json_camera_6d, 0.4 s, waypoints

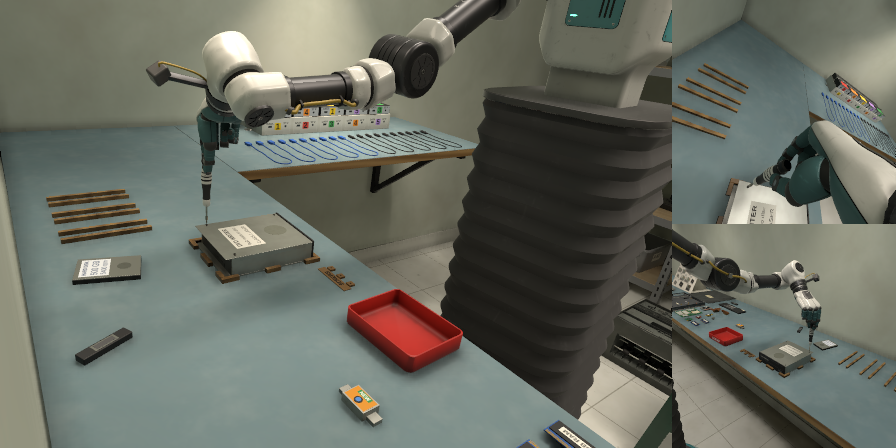R -229 -108 862, -16 88 44, -33 -47 82, 3, tips 18 34 124, 16 61 126, 6 43 66, -9 41 59, -20 38 54. Base. Camera 1226, 9 -91 -40
{"arm": {"position": [-0.229, -0.108, 0.862], "rotation": [-0.929, 0.019, -0.368, -0.334, -0.466, 0.819], "gripper": 0.003, "thumb": [0.018, 0.034, 0.124], "index": [0.016, 0.061, 0.126], "middle": [0.006, 0.043, 0.066], "ring": [-0.009, 0.041, 0.059], "little": [-0.020, 0.038, 0.054]}, "base": [0.000, 0.000, 0.000]}

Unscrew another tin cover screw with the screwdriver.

{"arm": {"position": [-0.230, -0.109, 0.865], "rotation": [-0.645, 0.209, -0.735, -0.745, -0.386, 0.545], "gripper": 0.000, "thumb": [0.019, 0.047, 0.120], "index": [0.018, 0.049, 0.121], "middle": [0.006, 0.043, 0.066], "ring": [-0.010, 0.041, 0.059], "little": [-0.020, 0.039, 0.054]}, "base": [0.000, 0.000, 0.000]}
